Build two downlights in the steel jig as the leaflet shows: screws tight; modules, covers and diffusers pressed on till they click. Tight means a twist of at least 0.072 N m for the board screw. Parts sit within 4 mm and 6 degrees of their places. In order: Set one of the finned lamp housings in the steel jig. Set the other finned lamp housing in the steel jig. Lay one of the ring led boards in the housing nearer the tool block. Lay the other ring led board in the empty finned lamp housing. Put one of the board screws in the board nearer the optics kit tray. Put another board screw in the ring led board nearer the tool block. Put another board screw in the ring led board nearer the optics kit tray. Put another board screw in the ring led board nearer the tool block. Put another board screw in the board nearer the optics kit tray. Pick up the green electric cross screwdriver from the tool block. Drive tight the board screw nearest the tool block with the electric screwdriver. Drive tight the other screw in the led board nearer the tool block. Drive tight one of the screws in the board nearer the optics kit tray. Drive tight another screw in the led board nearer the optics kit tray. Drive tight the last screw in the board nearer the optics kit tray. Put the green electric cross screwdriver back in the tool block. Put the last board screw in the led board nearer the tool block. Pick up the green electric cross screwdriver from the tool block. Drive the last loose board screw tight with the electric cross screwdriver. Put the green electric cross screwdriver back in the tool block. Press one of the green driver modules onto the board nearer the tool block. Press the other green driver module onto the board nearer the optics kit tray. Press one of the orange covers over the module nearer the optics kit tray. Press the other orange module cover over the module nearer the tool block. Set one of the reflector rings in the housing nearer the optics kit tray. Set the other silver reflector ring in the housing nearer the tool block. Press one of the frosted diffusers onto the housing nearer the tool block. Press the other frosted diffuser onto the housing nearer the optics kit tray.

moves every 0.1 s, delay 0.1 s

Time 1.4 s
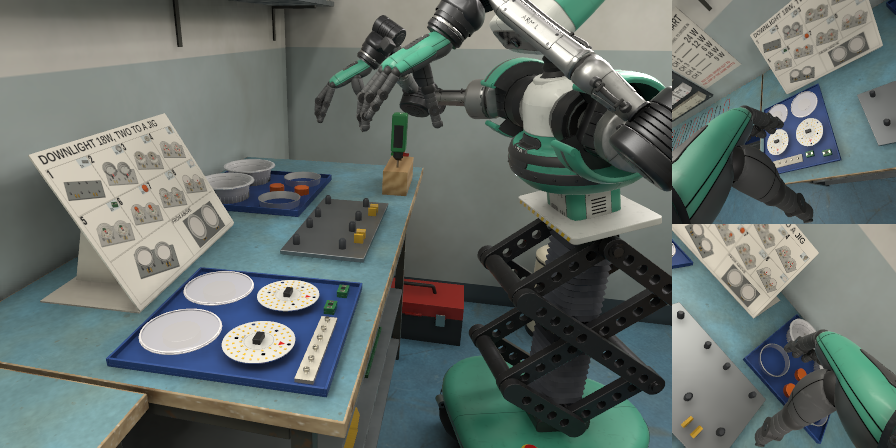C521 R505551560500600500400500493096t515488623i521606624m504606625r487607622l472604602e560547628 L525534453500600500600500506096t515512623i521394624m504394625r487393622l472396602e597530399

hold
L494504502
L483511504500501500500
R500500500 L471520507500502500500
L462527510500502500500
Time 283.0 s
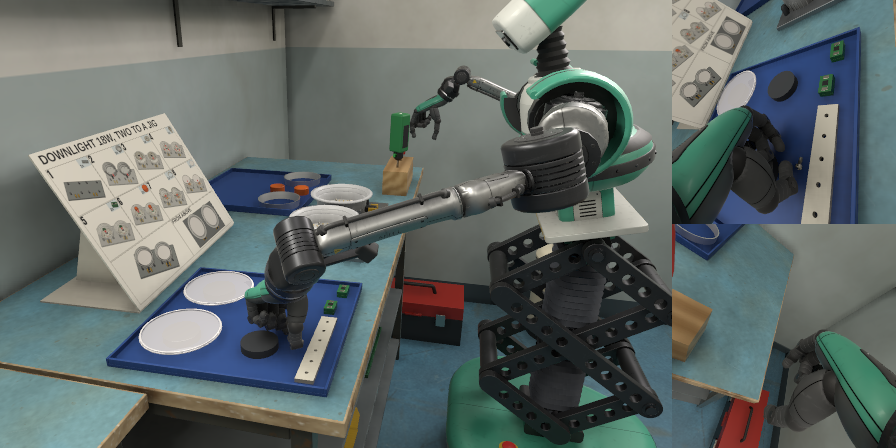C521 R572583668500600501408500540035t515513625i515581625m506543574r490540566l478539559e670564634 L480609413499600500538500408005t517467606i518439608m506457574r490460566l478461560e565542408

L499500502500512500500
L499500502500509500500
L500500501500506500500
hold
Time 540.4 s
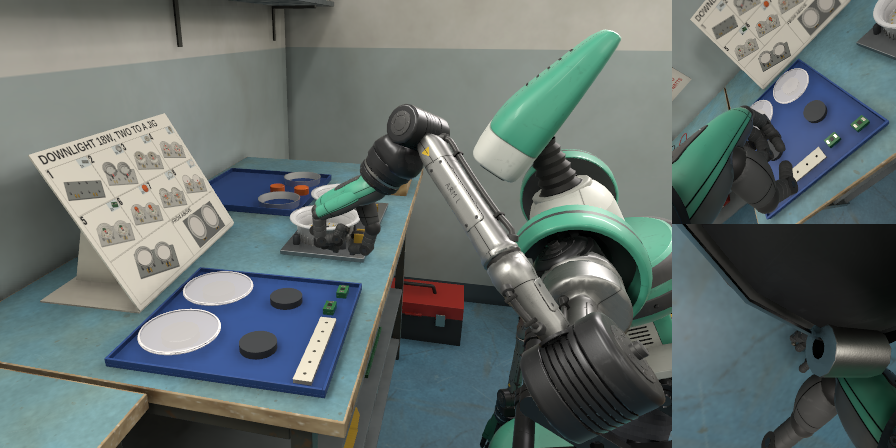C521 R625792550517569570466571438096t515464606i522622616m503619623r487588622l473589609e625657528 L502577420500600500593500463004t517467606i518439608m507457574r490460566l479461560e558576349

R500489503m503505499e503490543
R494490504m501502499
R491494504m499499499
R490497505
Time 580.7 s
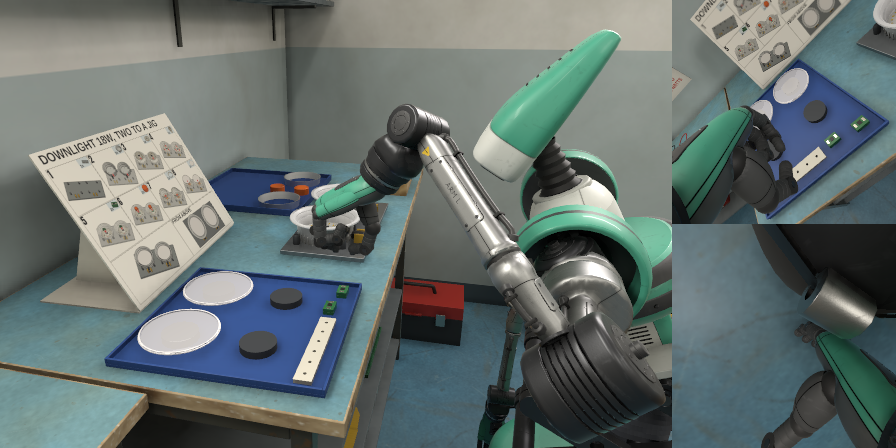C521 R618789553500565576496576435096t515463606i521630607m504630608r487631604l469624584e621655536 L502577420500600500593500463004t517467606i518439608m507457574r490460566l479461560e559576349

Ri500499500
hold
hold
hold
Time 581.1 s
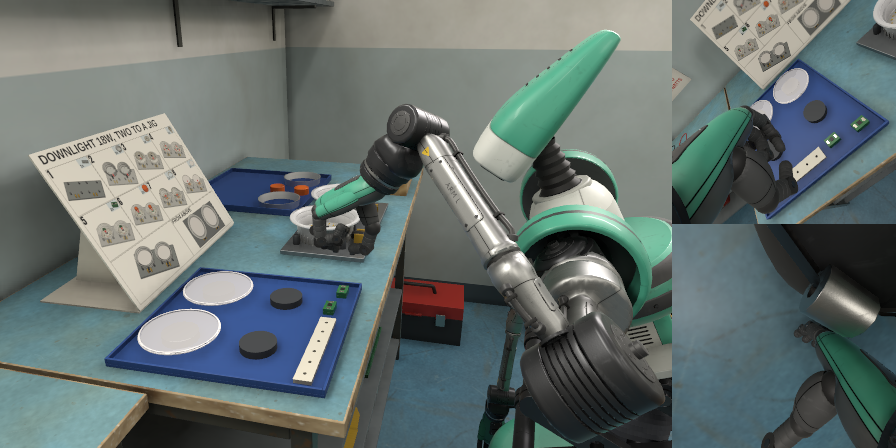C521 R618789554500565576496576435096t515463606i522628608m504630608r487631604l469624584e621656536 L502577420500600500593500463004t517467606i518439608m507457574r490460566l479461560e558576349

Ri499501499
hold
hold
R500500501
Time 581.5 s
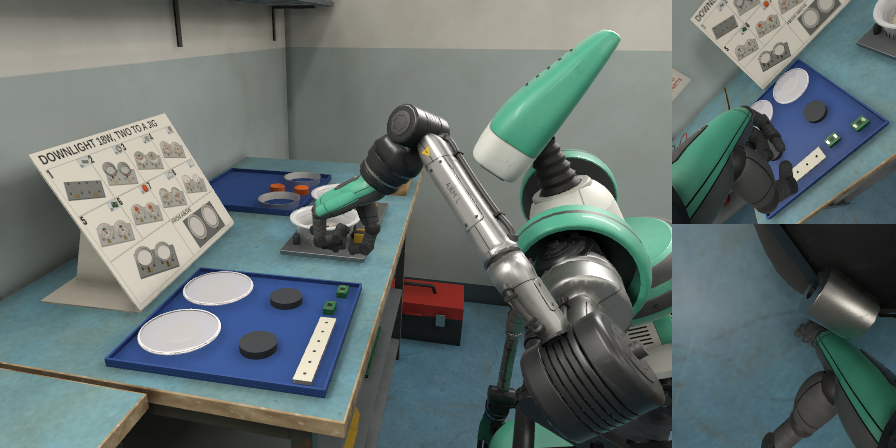C521 R618789554500564576497576436096t515463606i521629607m504630608r487631604l469624584e621656535 L502577420500600500593500463004t517467606i518439608m507457574r490460566l479461560e558576349

hold
hold
Ri499501500
hold
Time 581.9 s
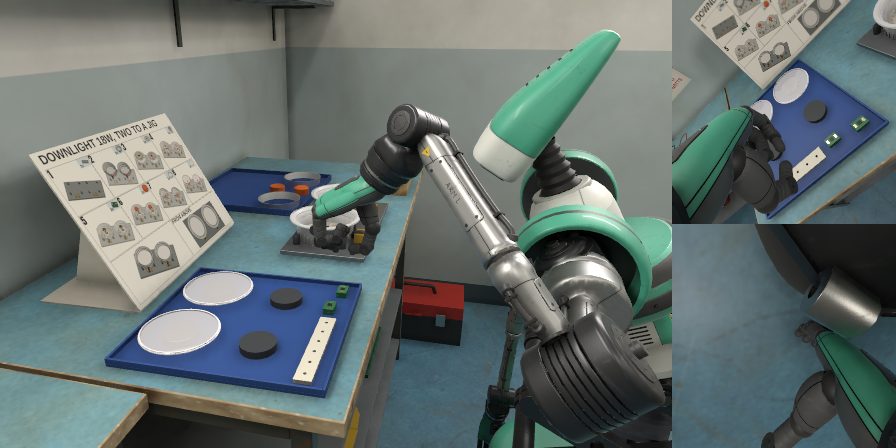C521 R618789554500565576497576435096t515463606i521629607m504630608r487631604l469624584e621656535 L502577420500600500593500463004t517467606i518439608m507457574r490460566l479461560e558576349

R500500501
Ri500502499
R501500501
hold
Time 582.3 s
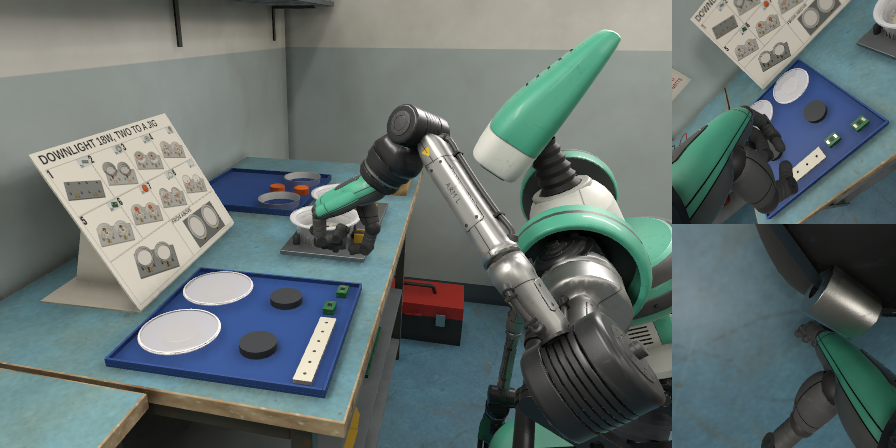C521 R618789554500565576497576435096t515463606i521629608m504630608r487631604l469624584e621656535 L502577420500600500593500463004t517467606i518439608m507457574r490460566l479461560e559576349

Ri500501499
hold
hold
R500500501
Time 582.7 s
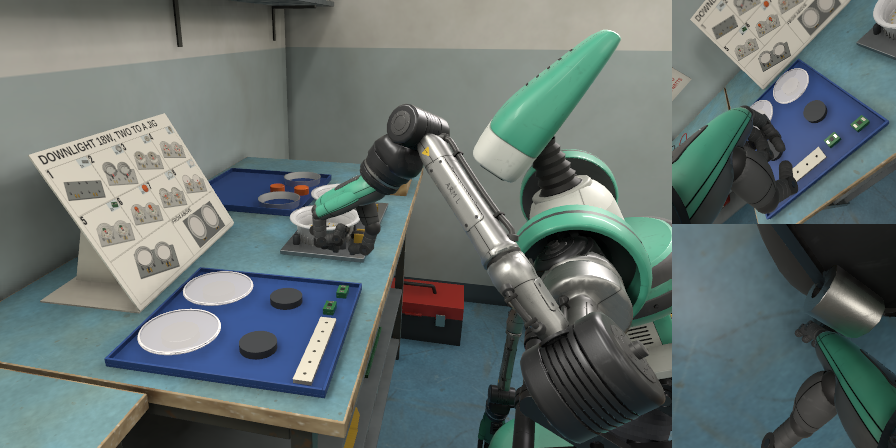C521 R618789554500565576497576435096t515463606i521630607m504630608r487631604l469624584e621656535 L502577420500600500593500463004t517467606i518439608m507457574r490460566l479461560e559576349

hold
hold
hold
R500500501
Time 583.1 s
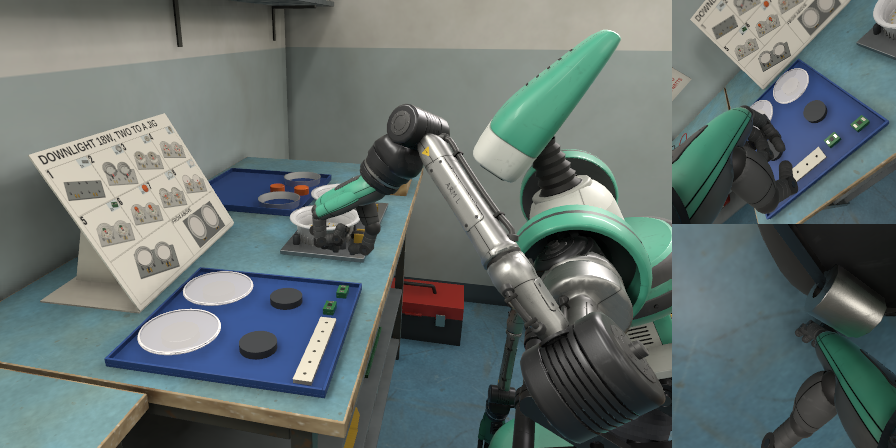C521 R619789554500565576497576435096t515463606i521630607m504630608r487631604l469624584e621656535 L502577420500600500593500463004t517467606i518439608m507457574r490460566l479461560e559576349

hold
R500500501i501500500
R500500501
hold
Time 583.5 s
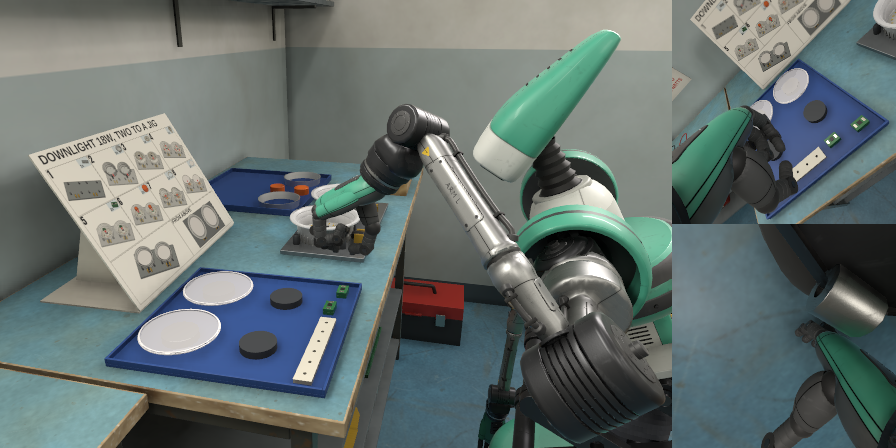C521 R619789554500565576497576435096t515463606i521630607m504630608r487631604l469624584e621656535 L502577420500600500593500463004t517467606i518439608m507457574r490460566l479461560e559576349

hold
hold
R500500501
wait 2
R501500502i499500500
hold
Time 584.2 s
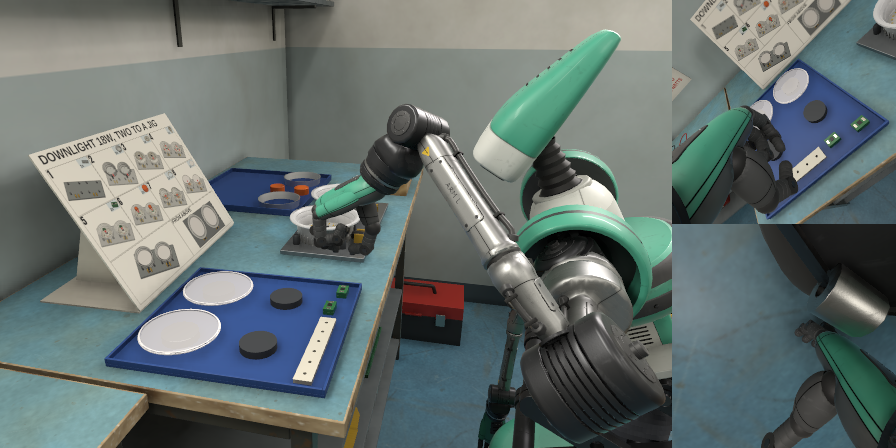C521 R619790554500565576496576435096t515463606i521630607m504630608r487631604l469624584e621656535 L502577420500600500593500463004t517467606i518439608m507457574r490460566l479461560e559576349

hold
hold
R500499502i501500501
hold
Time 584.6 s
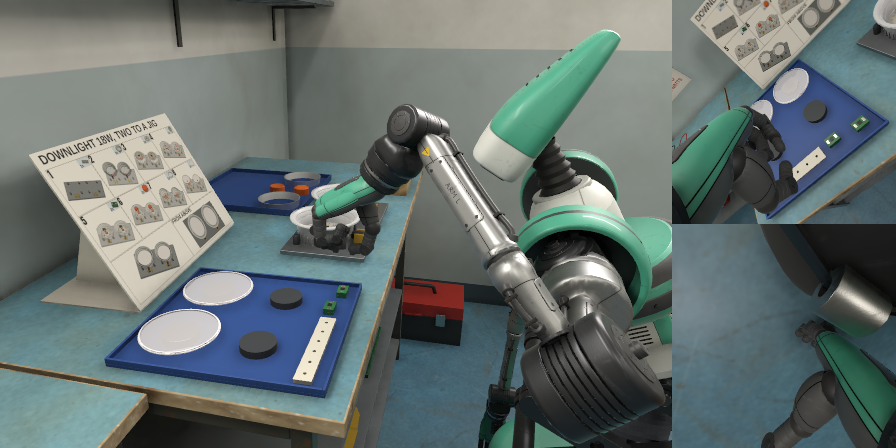C521 R619790555500565576497576435096t515463606i520630606m504630608r487631604l469624584e622656535 L502577420500600500593500463004t517467606i518439608m507457574r490460566l479461560e559576349

R500500502
Ri501499501
hold
hold
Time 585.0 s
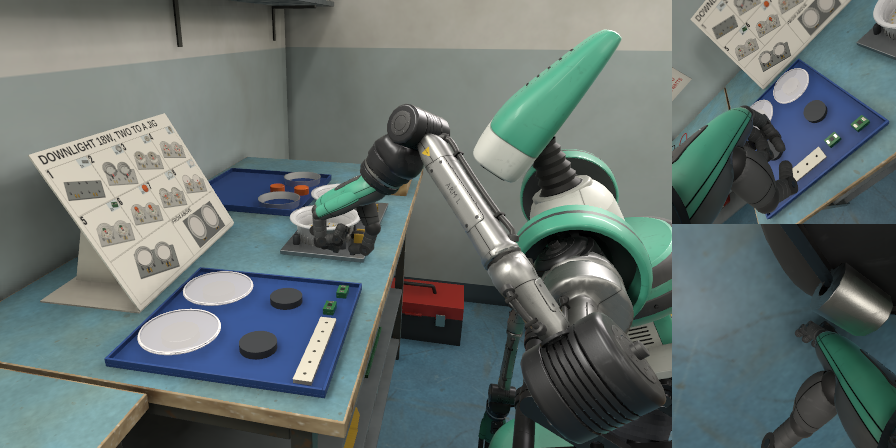C521 R619790555500566575496575434096t515463606i520630607m504630608r487631604l469624584e622656535 L502577420500600500593500463004t517467606i518439608m507457574r490460566l479461560e559576349

R500499502i502499500
hold
R500499502
hold
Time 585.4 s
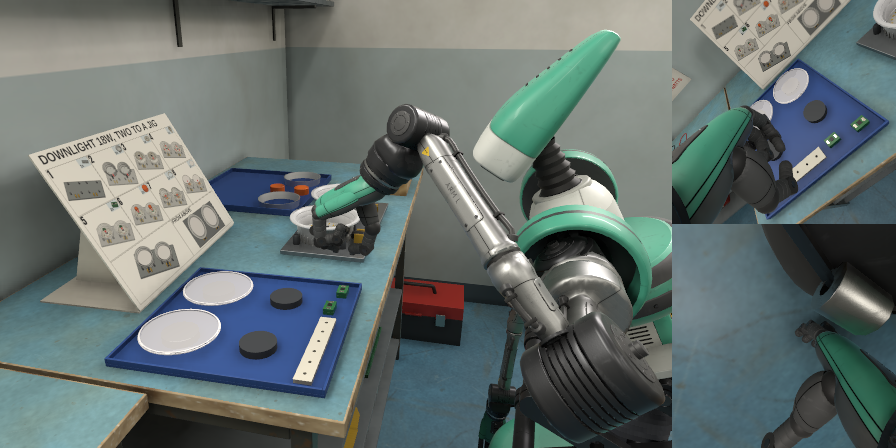C521 R619790555500566575496575434096t515463606i521630606m504630608r487631604l469624584e622656535 L502578420500600500593500463004t517467606i518439608m507457574r490460566l479461560e558576349

R501498502
Ri501499502
R501499502
R501499500i499500500
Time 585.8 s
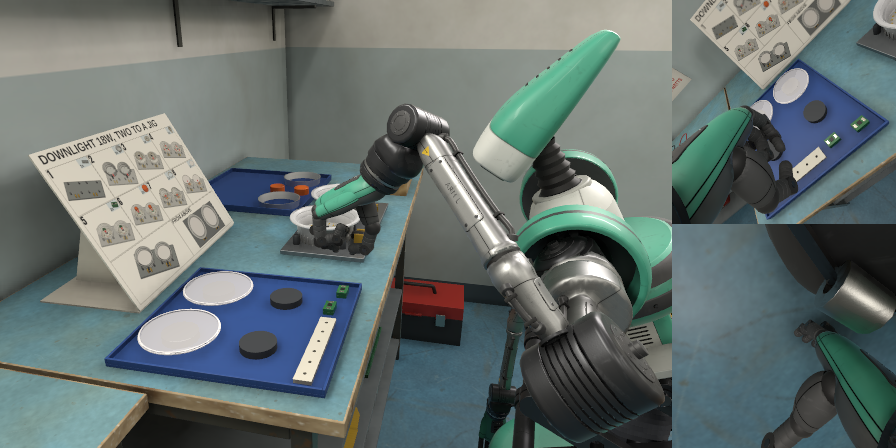C521 R619789556500564576496576436096t515463606i522629607m504630608r487631604l469624584e622656536 L502577420500600500593500463004t517467606i518439608m507457574r490460566l479461560e558576349

R501498501i499500499
R501498502
R502496503
R502495503
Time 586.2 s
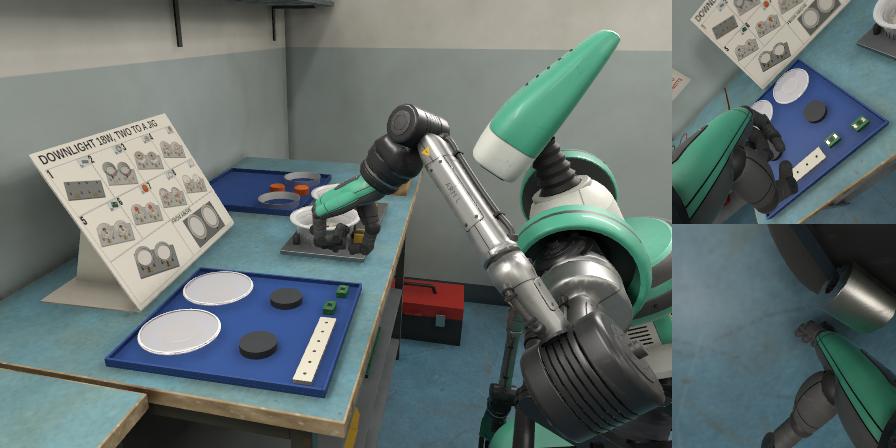C521 R620789556500564577496577436096t515463606i521629607m504630608r487631604l469624584e622655537 L502577420500600500593500463004t517467606i518439608m507457574r490460566l479461560e558576349

R496495506
R492495508
R492496508
R497498504
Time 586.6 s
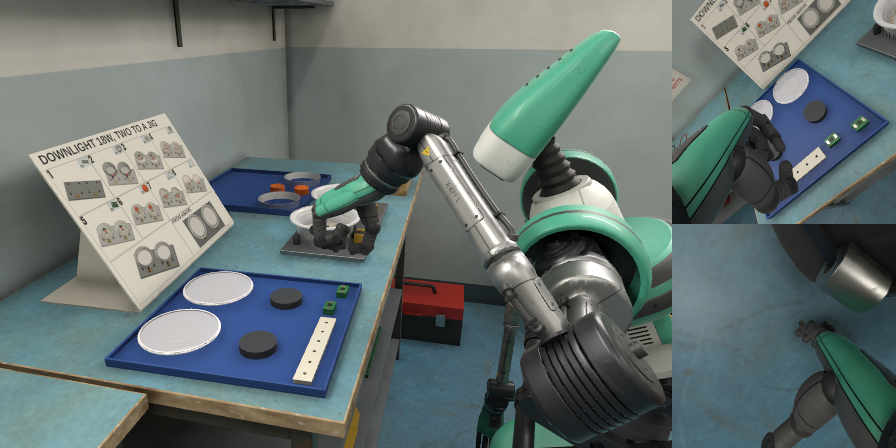C521 R618786559500564577496577436096t515463606i521629607m504630608r487631604l469624584e621653543 L502577420500600500593500463004t517467606i518439608m507457574r490460566l479461560e559576349

hold
hold
hold
R503500495500500501500
R506501491501500502500
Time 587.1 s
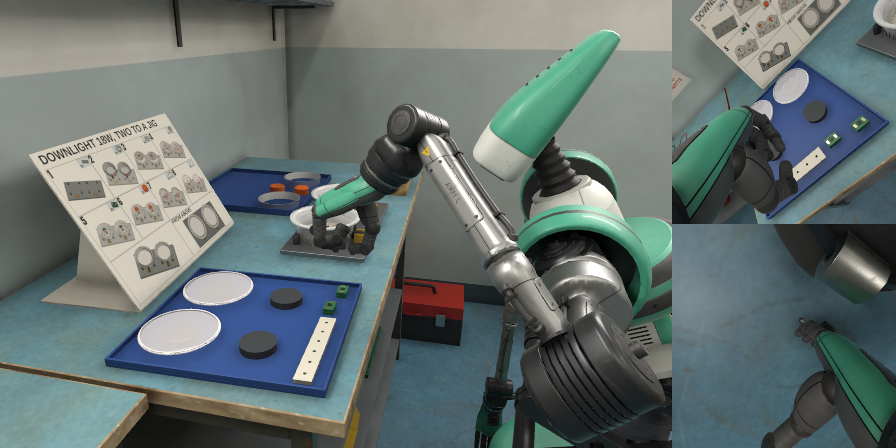C521 R618786560500564577496577436096t515463606i521629607m504630608r487631604l469624584e621653544 L502577420500600500593500463004t517467606i518439608m507457574r490460566l479461560e559576349

R507501489501500502500
R506501490500500502500
R504501493500500502500
R503501497
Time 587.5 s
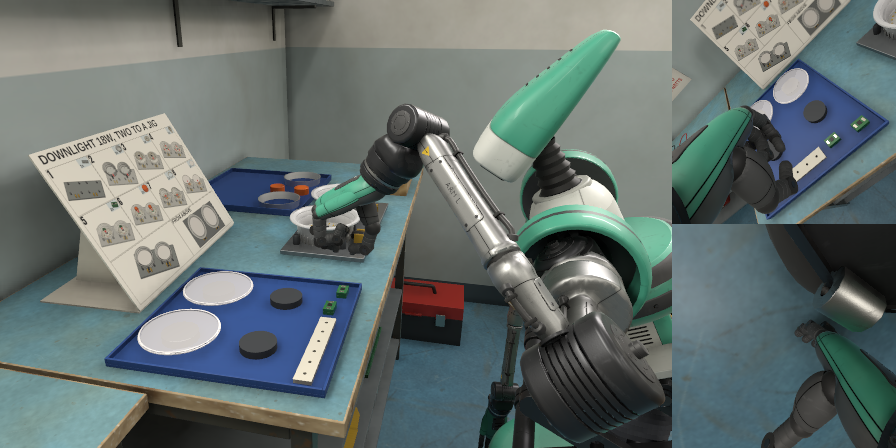C521 R620787555499563577494577437096t515463606i521629607m504630608r487631604l469624584e623653543 L502577420500600500593500463004t517467606i518439608m507457574r490460566l479461560e559576349

hold
hold
hold
R500501499
R500502499
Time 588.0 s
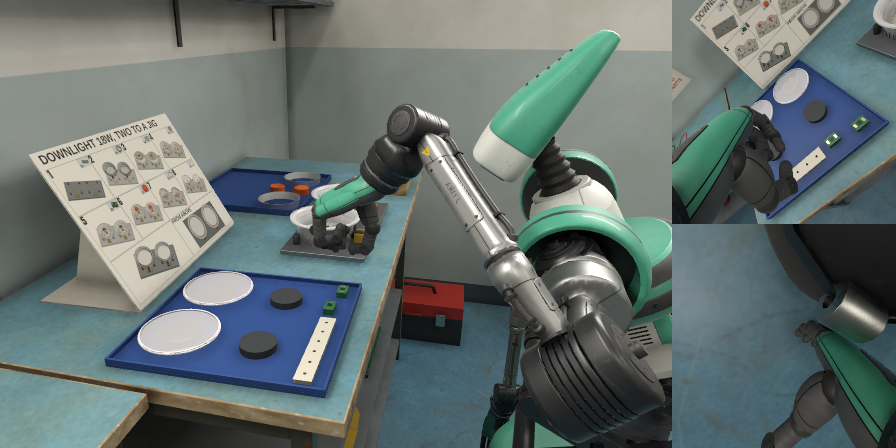C521 R621787555498563577493577437096t515463606i521629607m504630608r487631604l469624584e624654542 L502577420500600500593500463004t517467606i518439608m507457574r490460566l479461560e558576349

R500502499
R500502500
hold
hold
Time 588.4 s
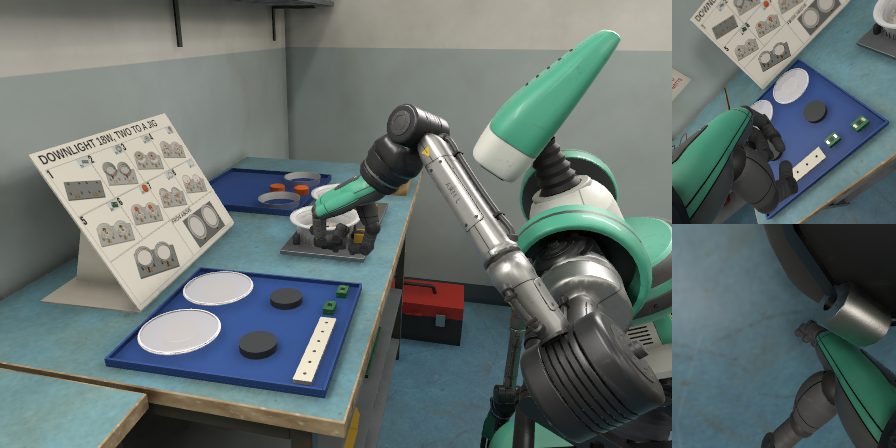C521 R621788554498563577493577437096t515463606i521629607m504630608r487631604l469624584e624655540 L502577420500600500593500463004t517467606i518439608m507457574r490460566l479461560e558576349

R500500500
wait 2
R500501501
R500502501
hold
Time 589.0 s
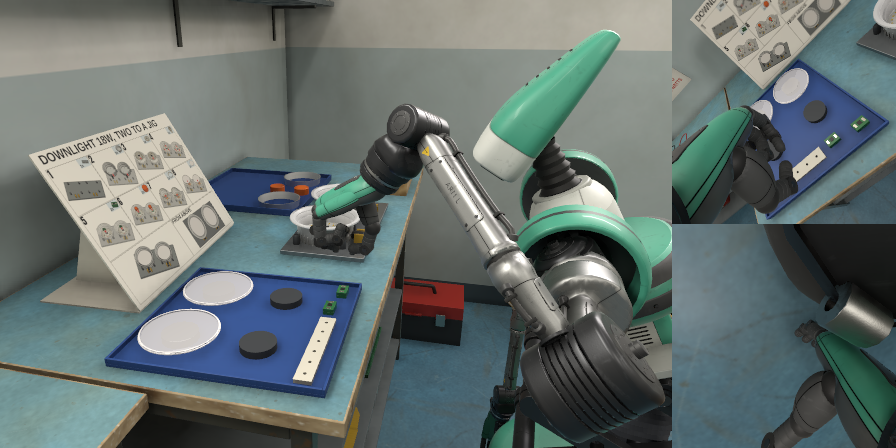C521 R620788555498563577493577437096t515463606i521629607m504630608r487631604l469624584e624655539 L502577420500600500593500463004t517467606i518439608m507457574r490460566l479461560e558576349

hold
hold
R500502500
R500503500
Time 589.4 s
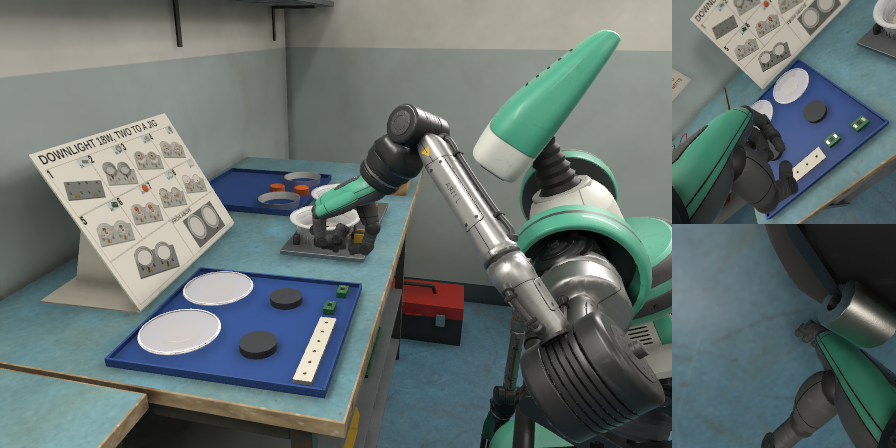C521 R621789555498563577493577437096t515463606i521629607m504630608r487631604l469624584e624655537 L502577420500600500593500463004t517467606i518439608m507457574r490460566l479461560e558576349

hold
hold
R500500500
hold
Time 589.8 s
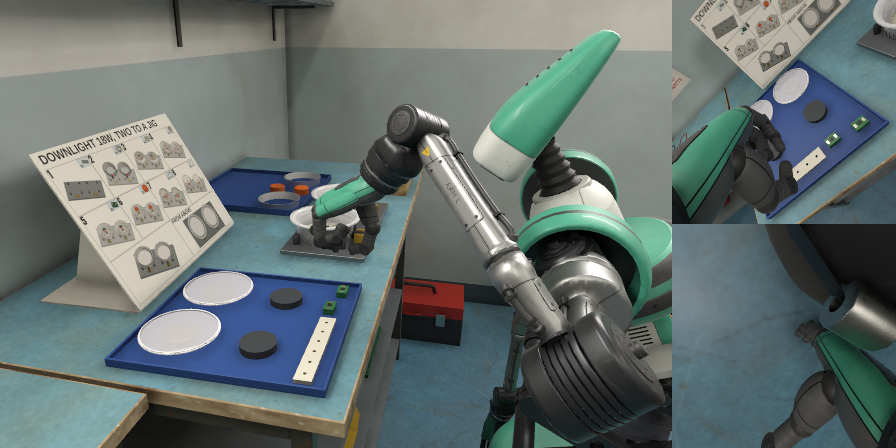C521 R620790554498563577493577437096t515463606i521629607m504630608r487631604l469624584e624656534 L502577420500600500593500463004t517467606i518439608m507457574r490460566l479461560e558576349

hold
hold
hold
R500501500
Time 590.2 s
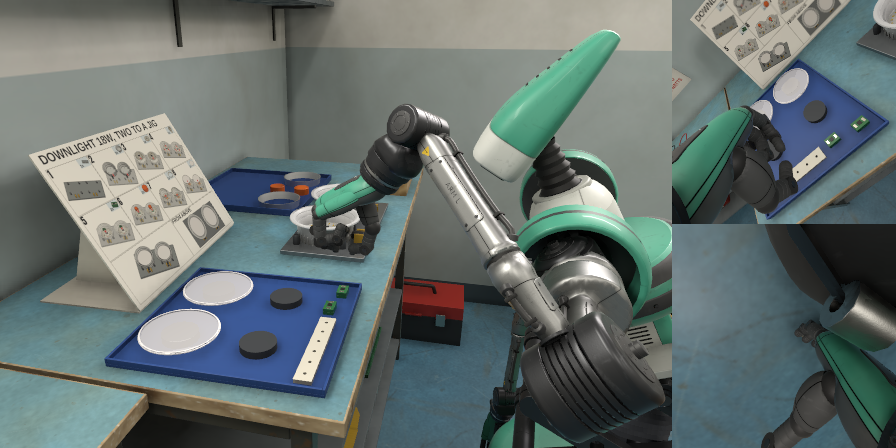C521 R620790554498563577493577437096t515463606i521629607m504630608r487631604l469624584e623656534 L502577420500600500593500463004t517467606i518439608m507457574r490460566l479461560e558576349

hold
hold
hold
hold
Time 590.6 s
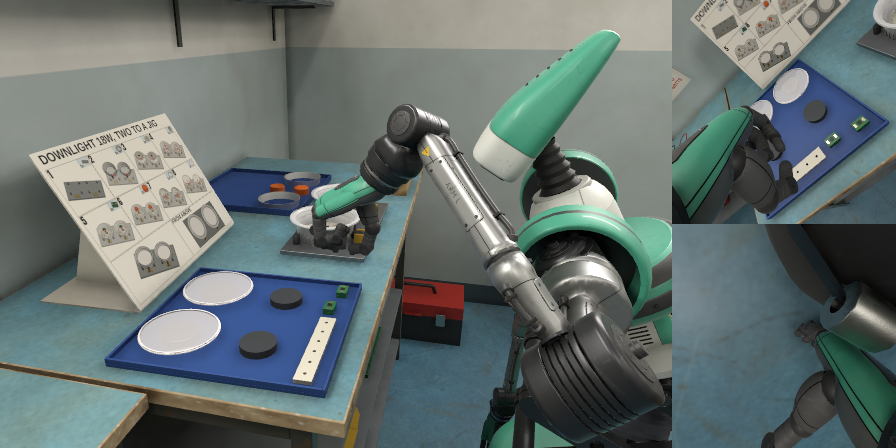C521 R620790554498563577493577437096t515463606i521629607m504630608r487631604l469624584e623657532 L502577420500600500593500463004t517467606i518439608m507457574r490460566l479461560e558576349

hold
hold
hold
hold
hold
